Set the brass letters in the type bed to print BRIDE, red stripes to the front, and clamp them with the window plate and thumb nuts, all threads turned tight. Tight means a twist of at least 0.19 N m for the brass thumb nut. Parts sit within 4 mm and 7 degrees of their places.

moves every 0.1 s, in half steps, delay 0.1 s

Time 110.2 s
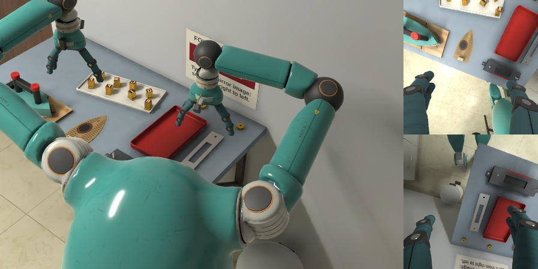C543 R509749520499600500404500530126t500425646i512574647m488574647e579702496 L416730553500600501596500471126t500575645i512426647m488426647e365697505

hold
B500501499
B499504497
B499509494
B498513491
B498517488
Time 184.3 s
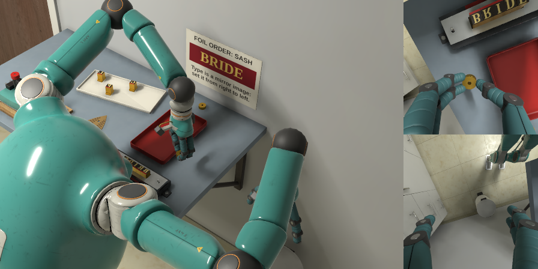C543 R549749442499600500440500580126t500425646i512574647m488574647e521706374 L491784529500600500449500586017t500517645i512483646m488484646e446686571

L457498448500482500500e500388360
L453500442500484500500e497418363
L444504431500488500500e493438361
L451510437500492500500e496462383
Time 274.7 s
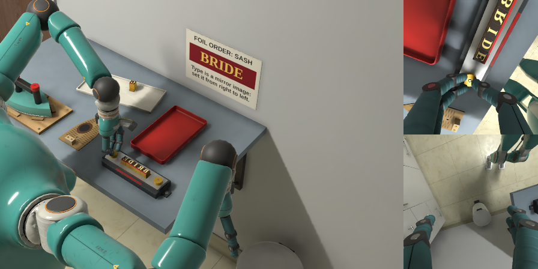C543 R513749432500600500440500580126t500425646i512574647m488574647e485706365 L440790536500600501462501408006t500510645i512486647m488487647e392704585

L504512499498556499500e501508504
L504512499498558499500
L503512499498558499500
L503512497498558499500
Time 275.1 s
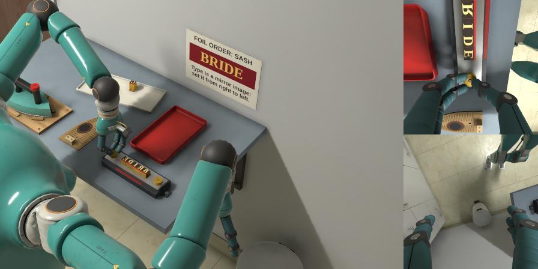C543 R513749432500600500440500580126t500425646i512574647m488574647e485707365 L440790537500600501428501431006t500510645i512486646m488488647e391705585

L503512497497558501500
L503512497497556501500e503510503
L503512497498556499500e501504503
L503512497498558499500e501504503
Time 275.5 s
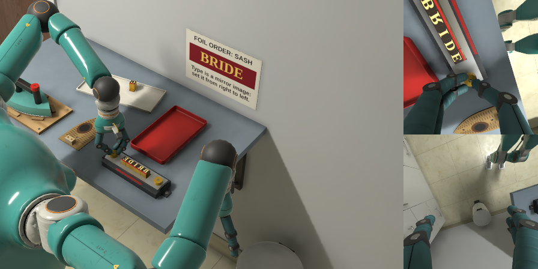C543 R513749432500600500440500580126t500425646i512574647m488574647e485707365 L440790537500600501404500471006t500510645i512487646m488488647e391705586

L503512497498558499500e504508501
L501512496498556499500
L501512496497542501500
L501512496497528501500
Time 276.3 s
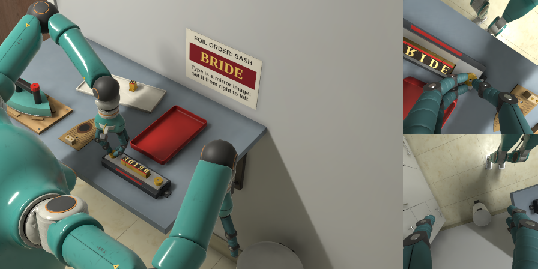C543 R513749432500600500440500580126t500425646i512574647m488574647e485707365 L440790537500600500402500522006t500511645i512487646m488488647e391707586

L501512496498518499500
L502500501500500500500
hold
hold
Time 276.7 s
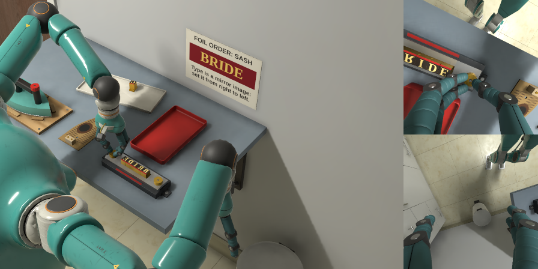C543 R513749432500600500440500580126t500425646i512574647m488574647e485707365 L440790537500600501403500525006t500511646i512487647m488488647e391707586

hold
hold
L501502498500496500500
L501500498500492500500t500477487i500518492m500518491
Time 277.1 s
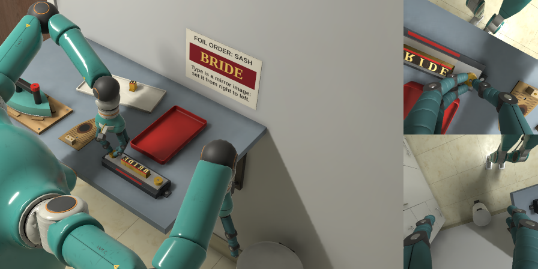C543 R513749432500600500440500580126t500425646i512574647m488574647e485707365 L440790537500600501403500524006t500511646i512487647m488488647e391707586

L501498498498492499500t500492494i500507496m500507496
L503490497498492499500t500506499i500496499m500495499
L507474494500492500500t500510500i500493500m500492500
L513462488500486500500t500511502m500491501
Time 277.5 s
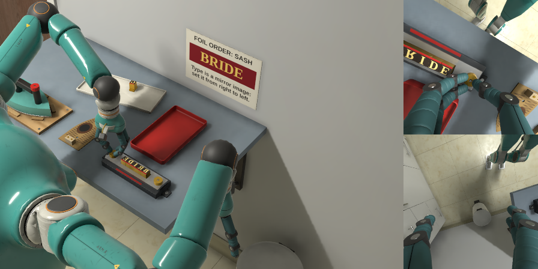C543 R513749432500600500440500580126t500425646i512574647m488574647e485707365 L441788536500600500402500518012t500515644i512485646m488486646e391706586

L532468476500458500500t500506501m500495501
L552478462501426503500e561478463
L561488454501408503500e570476453
L562496452500400500500e567484452
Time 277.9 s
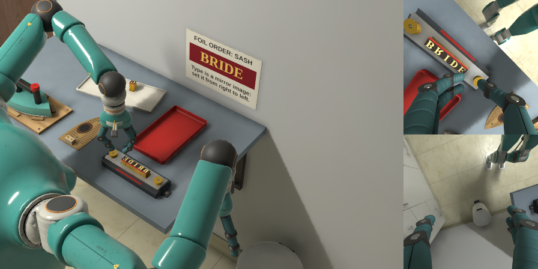C543 R513749432500600500440500580126t500425646i512574647m488574647e485707365 L449782530500600500402500480023t500520645i512481646m488481647e401701579

L560502454500396500500e562490452
L559500456502396501500e556486450
L559500456502396501500
L560504454501396498500
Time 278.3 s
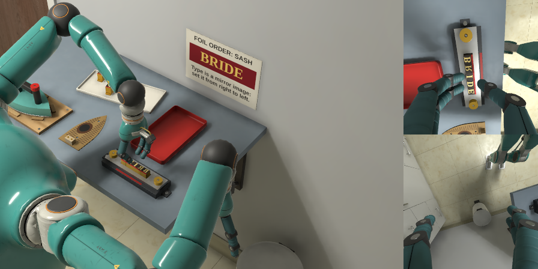C543 R513749432500600500440500580126t500425646i512574647m488574647e485707365 L462782520499600500444500417023t500520645i512481646m488481647e414699568

L562510452501402498500
L559518456500412500500
L541528468500444500500e539506452
L523532483500476500500e524514475
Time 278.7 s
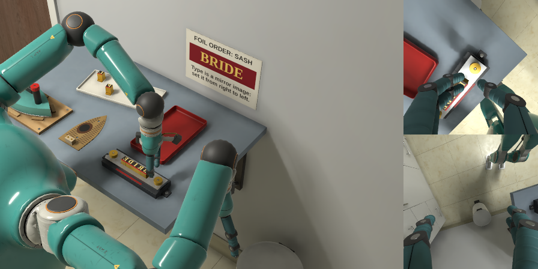C543 R513749432500600500440500580126t500425646i512574647m488574647e485707365 L475785510500600500509500400023t500520645i512481646m488481647e425700556

L508522495501492498500e511514493
Le503504499
hold
hold
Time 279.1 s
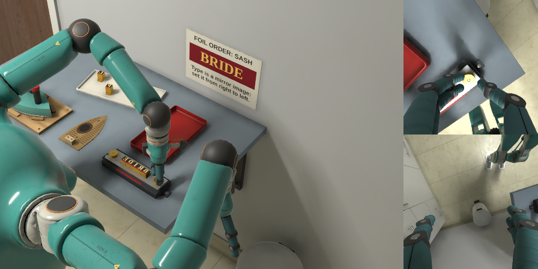C543 R513749432500600500440500580126t500425646i512574647m488574647e485706365 L477788509500600500515500401023t500520645i512481646m488481647e426701555

hold
L500500500
L499502502
L499506504
L499508504t500495500i500504500m500505500
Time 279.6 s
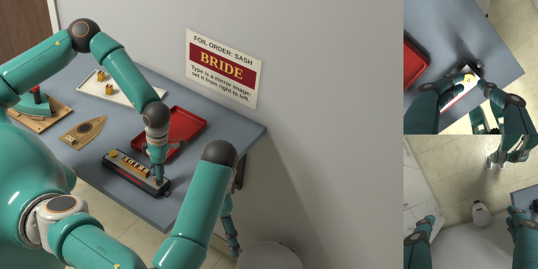C543 R513749432500600500440500580126t500425646i512574647m488574647e485706365 L477789509500600500515500401023t500520645i512481646m488481647e426702555

L499508502
L499506502t500495500i500505500m500506500
Lt500495500i500505500m500506500
Lt500500501i500505500m500506500
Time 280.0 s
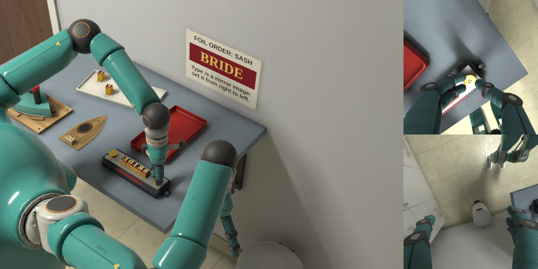C543 R513749432500600500440499580126t500425646i512574647m488574647e485706365 L477790510500600500515500401012t500515646i512485647m488486647e426702555

L500500500499502502500t500501500i500505500m500500499
Li500505500
Li500506499
Lt500497499i500502499m500501500
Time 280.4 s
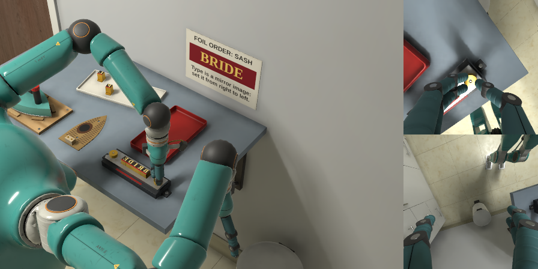C543 R513749432500600500440500580126t500425646i512574647m488574647e485706365 L477790510500600500514500401012t500516646i512488647m488487646e426702555

Lt500494498i500504498m500504499
Lt500491497i500506497m500507498
L501504498t500486494i500512495m500511496
L501508498t500480489i500519491m500518492
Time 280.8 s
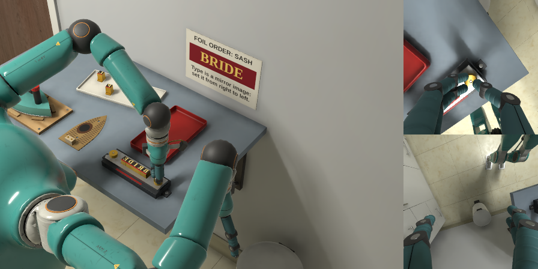C543 R513749432500600500440500580126t500425646i512574647m488574647e485706365 L477790510500600500514500401006t500512644i512488647m488488646e426702555

L499510497500502500500t500476486i500522489m500521490
L499512497500504500500
L501512498500508500500
L501512498500514500500
L499512497500520500500
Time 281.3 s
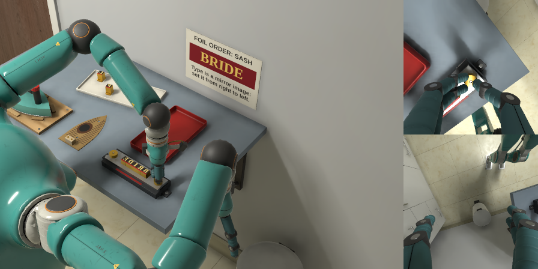C543 R513749432500600500440500580126t500425646i512574647m488574647e485706365 L477790510500600501507500400006t500511644i512488647m488488646e426703555

L499512497499528502500
L499512497497538501500
L499512497498548499500
L499512497498554499500
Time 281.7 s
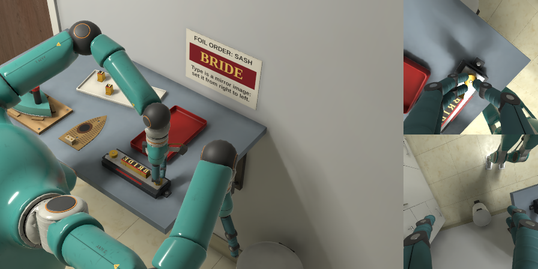C543 R513749432500600500440500580126t500425646i512574647m488574647e485706365 L477790510500600500482500402006t500511644i512488647m488488646e426705557

L499512497499556502500e503514503
L499512497497558501500e503512503
L499512497497558501500
L499512497498550499500
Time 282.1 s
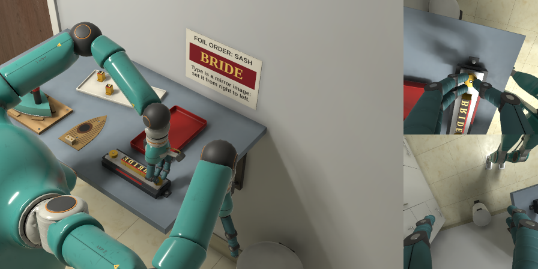C543 R513749432499600500440500580126t500425646i512574647m488574647e485707365 L477790510500600500444500417006t500512644i512488647m488488646e426706558

L499512497500536500500
L499512497499524502500
L499512497497520501500
L498512499497520501500
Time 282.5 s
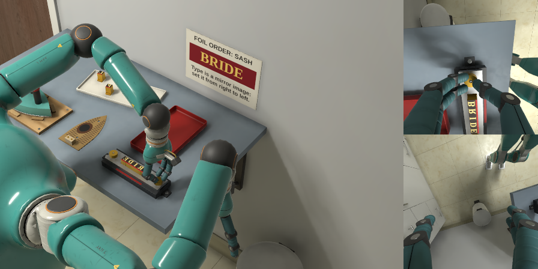C543 R513749432500600500440500580126t500425646i512574647m488574647e485707365 L477790510500600501429501430006t500512644i512488647m488488646e426708558

L498512499497520501500
L499512497499520502500
L499512497499522502500
L498512499499522502500
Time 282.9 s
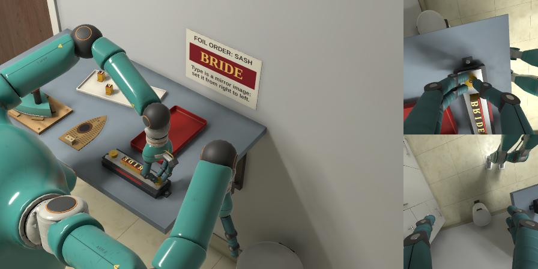C543 R513749432500600500440500580126t500425646i512574647m488574647e485707365 L477790510500600501419500441006t500512644i512488647m488488646e426709559

L498512499498520499500
L498512499498520499500
L498512499499520502500
L498512499499520502500
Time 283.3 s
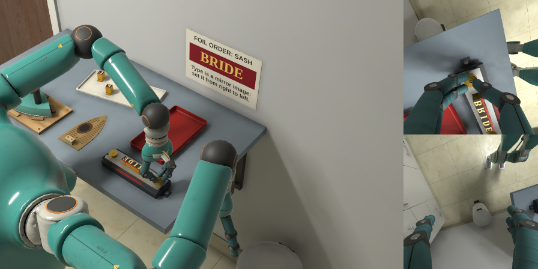C543 R513749432500600500440500580126t500425646i512574647m488574647e485707365 L477790510500600501411500454006t500512644i512488647m488488646e426709559

L498512499499522502500
L498512499499522502500
L498512499499520502500e503504497
L498512499497520501500
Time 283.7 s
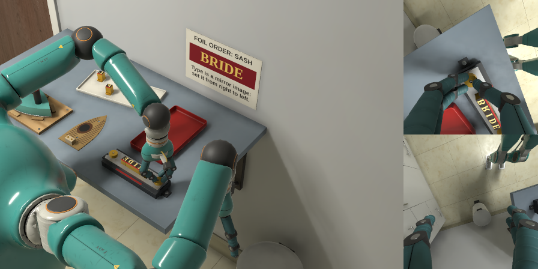C543 R513749432500600500440500580126t500425646i512574647m488574647e485707365 L477790510500600501406500465006t500512644i512488647m488488646e426710559

L498512499497522501500
L496512499499522502500
L496512499500520500500
L496512499500520500500
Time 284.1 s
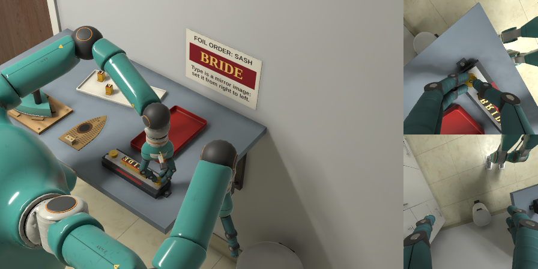C543 R513749432500600500440500580126t500425646i512574647m488574647e485707365 L477790510500600500402501478006t500512644i512488647m488488646e426710560

L498512499499522502500
L498512499499522502500
L498512499499522502500
L498512499499522502500
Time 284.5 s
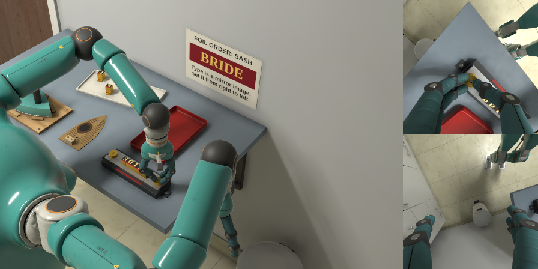C543 R513749432500600500440500580126t500425646i512574647m488574647e485707365 L477790510500600500400500492006t500512644i512488647m488488646e426711560

L498512499499520502500
L500500500500494500500
hold
hold
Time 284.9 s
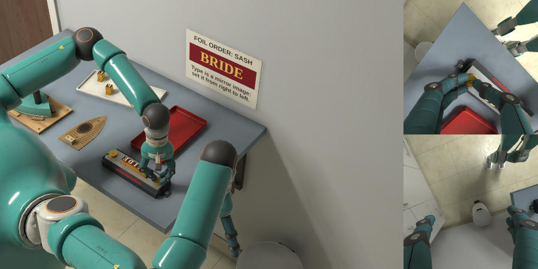C543 R514749432499600500440499580126t500425646i512574647m488574647e485707365 L477790510500600501400500493006t500512644i512489647m488488646e426711560

hold
hold
L500500500500496500500t500478487i500520490m500520491
L500498500497492501500t500487493i500511494m500511495
L500494500497492501500t500501499i500498498m500499499
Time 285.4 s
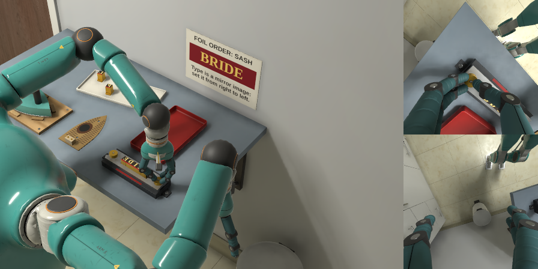C543 R513749432500600500440499580126t500425646i512574647m488574647e485707365 L477790510500600500400500491006t500512644i512489647m488488646e426711560

L498488499500494500500t500507501i500494500m500495500
L498468499t500517502i500484501m500485501
L496450499t500523502i500478501m500478501
L485432501t500525500i500475500m500474500
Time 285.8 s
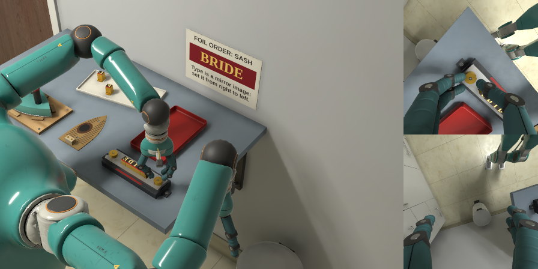C543 R513749432500600500440499580126t500425646i512574647m488574647e485707365 L476784510500600500401500489034t500526646i512475647m488475647e425708560

L470420502t500520500i500479500m500479500
L450422503i500487500e459446519
L442430502t500506500e459452519
L448444502e463462514
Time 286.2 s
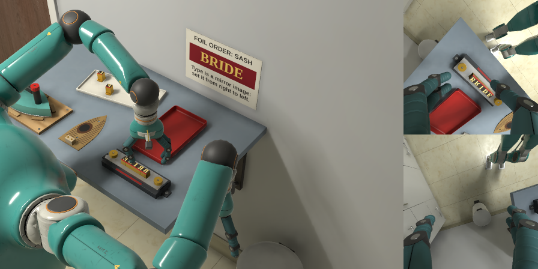C543 R513749432500600500440499580126t500425646i512574647m488574647e485707365 L465765510501600500401501489073t500546646i512455647m488455647e417698564

L463460501
L480482501
hold
hold
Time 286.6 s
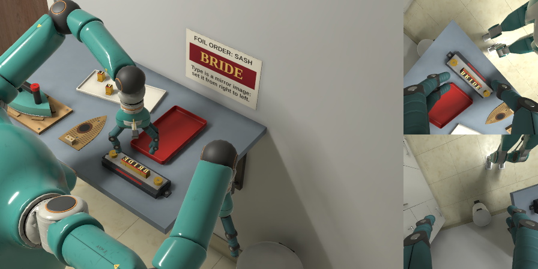C543 R513749432499600500440499580126t500425646i512574647m488574647e485706365 L462761510500600500401500489074t500546645i512455647m488455647e413694566

hold
hold
hold
hold
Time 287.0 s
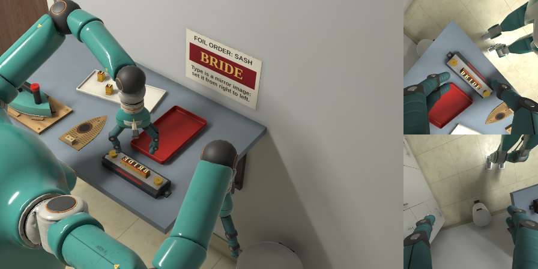C543 R513749432500600500440500580126t500425646i512574647m488574647e485706365 L462761510500600500401500489074t500546645i512455647m488455647e413694566

hold
hold
hold
hold
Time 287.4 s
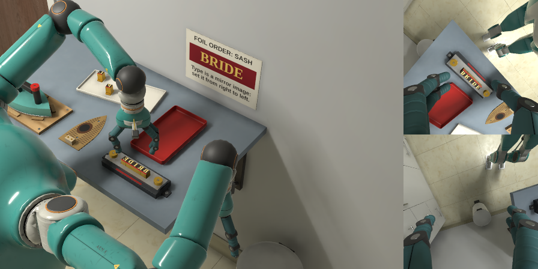C543 R513749432500600500440500580126t500425646i512574647m488574647e485706365 L462761510500600500401500489074t500546645i512455647m488455647e413694566

done
